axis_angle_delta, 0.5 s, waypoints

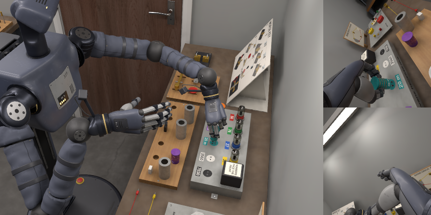R 498 -91 385, 33 93 -14, 92 -28 29, 96, tips 15 -12 123, 21 106 124, 4 106 125, -13 107 122, -28 104 102. L 660 172 66, 26 9 -96, -32 95 0, 24, tips 15 -25 124, 24 -65 125, 7 -64 125, -10 -42 56, -22 -42 51. Base. Camera 789 -816 1072, -25 70 -67, 94 34 0

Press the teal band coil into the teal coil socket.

right position: 0.0 0.0 0.0
left position: 0.1 -0.1 -1.4; rotation: 0.16 -0.90 -0.40 2.0; gripper: 0.9; thumb: 0.3 -2.8 -0.9; index: -0.2 1.4 -0.4; middle: -0.1 1.4 -0.6; ring: 0.0 -0.1 0.0; little: 0.0 0.0 0.0
